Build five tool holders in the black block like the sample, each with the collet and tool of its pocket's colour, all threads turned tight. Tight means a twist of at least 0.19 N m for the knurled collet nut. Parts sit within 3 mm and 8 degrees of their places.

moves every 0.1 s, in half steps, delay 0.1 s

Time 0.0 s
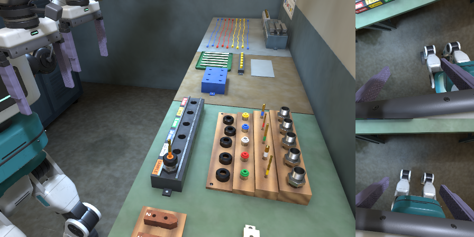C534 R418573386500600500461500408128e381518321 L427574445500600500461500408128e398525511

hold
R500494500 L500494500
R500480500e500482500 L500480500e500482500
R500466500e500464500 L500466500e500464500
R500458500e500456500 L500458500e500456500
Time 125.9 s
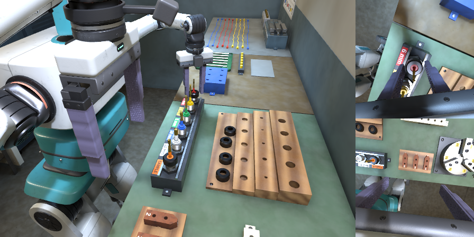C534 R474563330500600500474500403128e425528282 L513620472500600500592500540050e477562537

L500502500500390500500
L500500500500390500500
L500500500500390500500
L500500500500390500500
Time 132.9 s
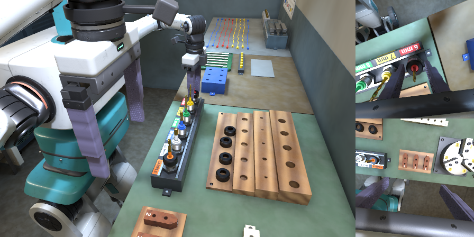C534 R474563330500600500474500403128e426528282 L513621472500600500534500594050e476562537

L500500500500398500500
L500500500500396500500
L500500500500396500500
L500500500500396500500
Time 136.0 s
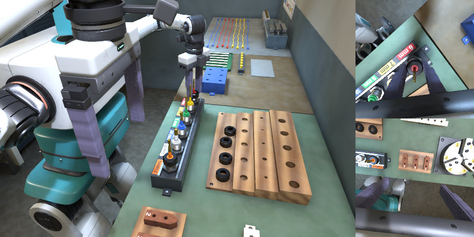C534 R474563330500600500474500403128e426528282 L513621472500600500577500564041e476563537

L500498500501610498500e500494500
L500498500501610498500
L500498500500610500500
L500498500500610500500
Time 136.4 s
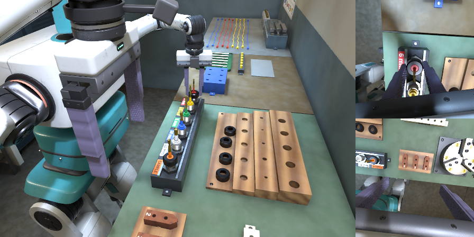C534 R474563330500600500474500403128e426528282 L513621472500600500599500487041e476562537

L500498500500610500500
L500498500500610500500
L500498500500610500500
L500498500500606500500
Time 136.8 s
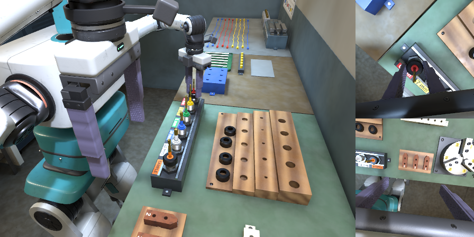C534 R474563330500600500474500403128e426528282 L513621472500600500558500418041e476563537

L500498500500594500500
L500498500500580500500
L500498500501576498500
L500498500500574500500
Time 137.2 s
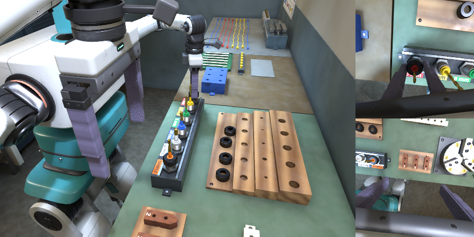C534 R474563330500600500474500403128e426528282 L513621472500600500488500401041e476563537

L500498500500572500500
L500500500500568500500
L499500502500546500490
L499500502500518500500
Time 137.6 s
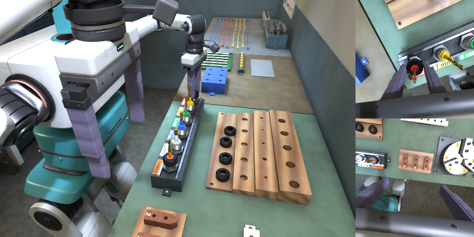C534 R474563330500600500474500403128e426528282 L513621472500600500449500414042e476563537

hold
L500500500
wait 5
L500502500
hold
hold
L500502500500502500514
hold
hold
hold
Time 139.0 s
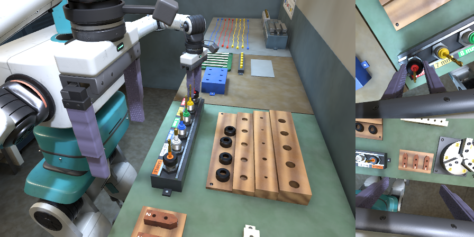C534 R474563330500600500474500403128e426528282 L513621472500600499446500416041e476563537

hold
hold
L500490500500496500500
L500472500500488500500
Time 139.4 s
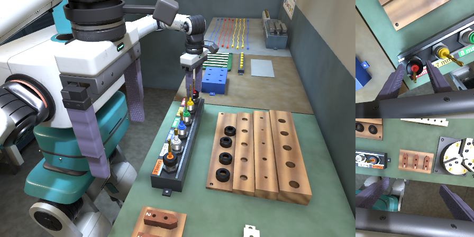C534 R474563330500600500474500403128e426528282 L513621472500600500446500416055e476563537

L500448500500478500500
L500428500500468500500
L500420500500464500500
L498424499502466501500
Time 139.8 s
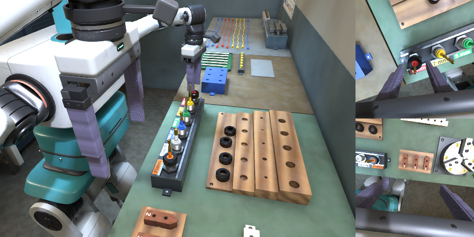C534 R474563330500600500474500403128e426528282 L513610472500600499460500409055e478562536

L503440495502470501500
L511460488500476500500
L521480476500476500500
L535498459499472502500
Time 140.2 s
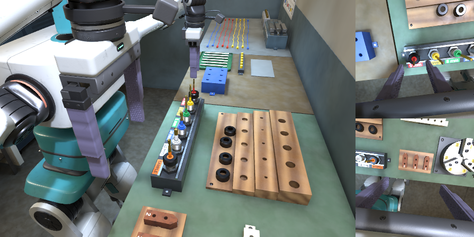C534 R474563330500600500474500403128e426528282 L514596470501600500483500401055e486559532

L548510443499468502500
L555520436500464500500e560492451
L551530438501462498500e551494453
L543542447499462497500e539510464
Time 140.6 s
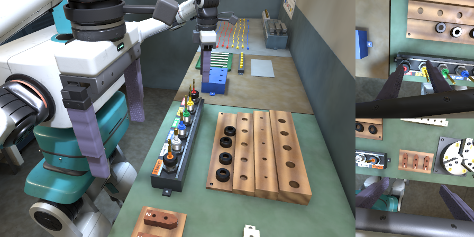C534 R474563330500600500474500403128e426528282 L525599458499600500509500400055e499558521

L537550452498462499500e532516466
L537556452498462499500
L538560451498462499500
L537560448498462499500
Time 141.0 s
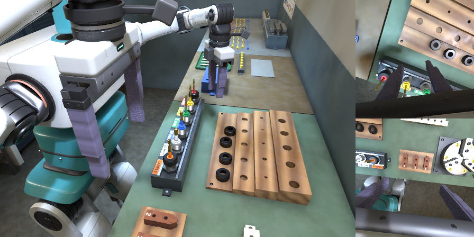C534 R474563330500600500474500403128e426528282 L533611447500600500537500407055e506562513

L536562450500462500500
L538560451499462497500
L533554457499466497500
L525542466498474499500
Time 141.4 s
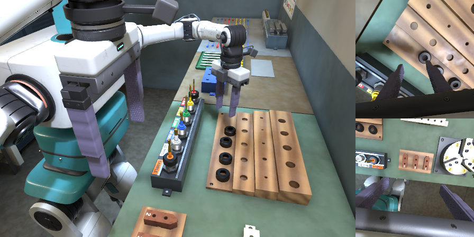C534 R474563330500600500474500403128e426528282 L540622437500600500560501420055e511566506

L517526478498484499500
hold
L501500498
hold
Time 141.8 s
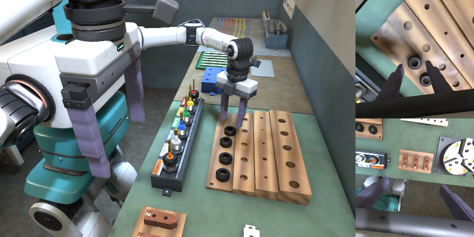C534 R474563330500600500474500403128e426528282 L544629432500600500570500428055e513569501

L500500500500500500500
L500510500
L499526502
L499538502
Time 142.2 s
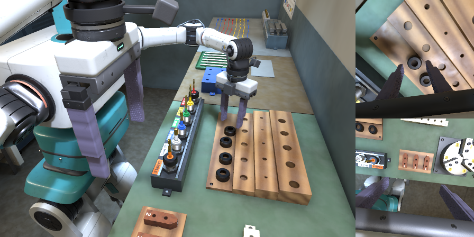C534 R474563330500600500474500403128e426528282 L544629432500600500570500428055e513569501

L500540500
L500530500
L500514500
hold
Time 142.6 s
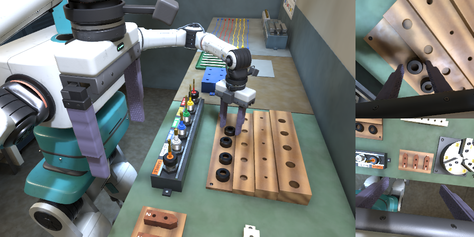C534 R474563330500600500474500403128e426528282 L544637433500600500570500428055e513572501

hold
L500500500500500500478
hold
hold
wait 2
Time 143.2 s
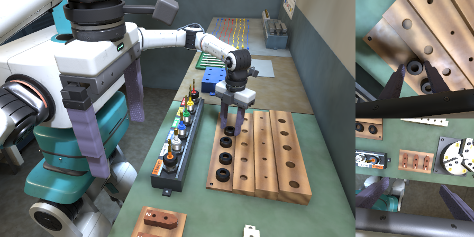C534 R474563330500600500474500403128e426528282 L544637433500600500570500428041e513572501

hold
L500490500500496500500
L500474500500488500500
L497452501500478500500
L489430505500468500500
